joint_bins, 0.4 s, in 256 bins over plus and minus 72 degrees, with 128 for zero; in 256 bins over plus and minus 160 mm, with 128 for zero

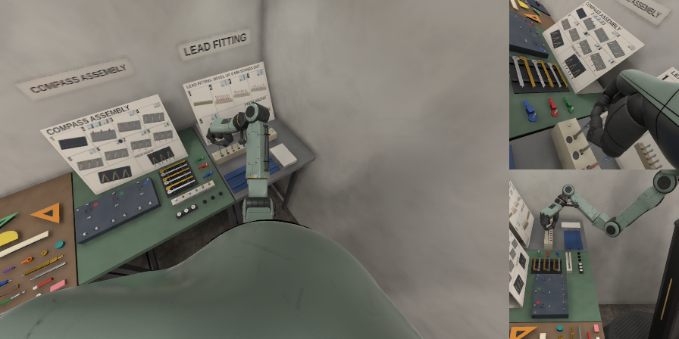R joints -15 31 90 49 -98 -53, 598 314 903, -1 24 -97, 7 97 24, 0, tips 21 50 127, 26 61 129, 8 54 76, -14 52 67. Torso joints 563. Base. Head 14 56. Camera 95 16 1531, 54 14 -83, 25 -97 0

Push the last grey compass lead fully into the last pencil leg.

128 128 129 128 127 129 0 128 128 128 128 128 128 128 128 128 128 128 128 128 128 128 128 128 128
